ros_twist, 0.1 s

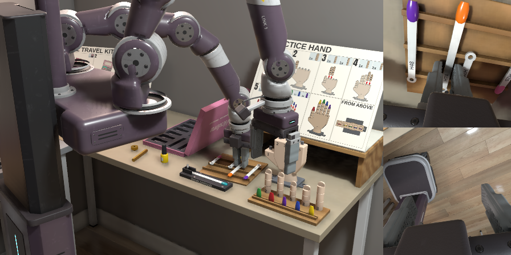R 284 -385 1012, 0 0 -100, 0 -100 0, 94. L 513 -40 808, 12 5 -99, -37 93 0, 16. Base. Camera -478 -1083 1494, 56 74 -37, 80 -61 -1

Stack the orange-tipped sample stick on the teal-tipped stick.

right_twist: {linear: {x: 0.000, y: 0.000, z: 0.000}, angular: {x: 0.00, y: 0.00, z: 0.00}}
right_gripper: {position: 0.094}
left_twist: {linear: {x: -0.001, y: -0.001, z: 0.000}, angular: {x: 0.08, y: -0.04, z: 0.00}}
left_gripper: {position: 0.000}
cmd_vel: {linear: {x: 0.000, y: 0.000}, angular: {z: 0.00}}
